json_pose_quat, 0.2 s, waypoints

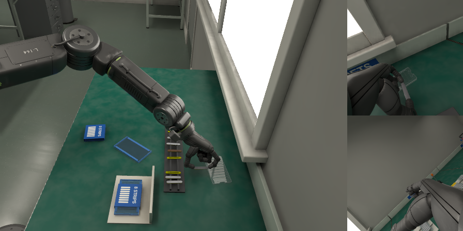R 486 -30 321, -15 98 -10, 98 16 8, 81, tips 13 -10 103, 18 89 104, 3 90 105, -11 90 102, -24 88 86. L 370 708 27, 29 -19 -94, -52 -85 1, 25, tips 13 -14 90, 13 -66 92, 5 -36 58, -8 -35 51, -18 -33 47. Base. Camera 740 303 630, -63 49 -61, 58 81 5
{"right": {"position": [0.486, -0.030, 0.321], "rotation": [0.492, -0.460, -0.582, -0.455], "gripper": 0.081, "thumb": [0.013, -0.010, 0.103], "index": [0.018, 0.089, 0.104], "middle": [0.003, 0.090, 0.105], "ring": [-0.011, 0.090, 0.102], "little": [-0.024, 0.088, 0.086]}, "left": {"position": [0.370, 0.708, 0.027], "rotation": [0.052, 0.948, -0.265, 0.167], "gripper": 0.025, "thumb": [0.013, -0.014, 0.090], "index": [0.013, -0.066, 0.092], "middle": [0.005, -0.036, 0.058], "ring": [-0.008, -0.035, 0.051], "little": [-0.018, -0.033, 0.047]}, "base": [0.000, 0.000, 0.000]}

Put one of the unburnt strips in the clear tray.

{"right": {"position": [0.486, -0.030, 0.322], "rotation": [0.492, -0.459, -0.582, -0.456]}, "left": {"position": [0.411, 0.743, 0.017], "rotation": [0.040, 0.958, -0.228, 0.166], "gripper": 0.021, "thumb": [0.013, -0.016, 0.090], "index": [0.013, -0.063, 0.090]}}
